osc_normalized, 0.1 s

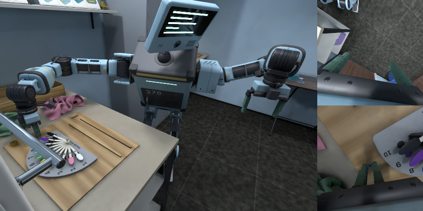R 525 -518 25, 0 0 -100, 61 80 0, 16. L 392 436 231, 0 0 -100, 0 100 0, 110. Base. Camera 1006 107 548, -86 -12 -50, -17 98 7

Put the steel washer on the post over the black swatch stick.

[0.009, 0.044, 0.083, 0.000, 0.000, 0.074, 1.00, 0.000, 0.000, 0.000, 0.000, 0.000, 0.000, -1.00, 0.000, 0.000, 0.000]
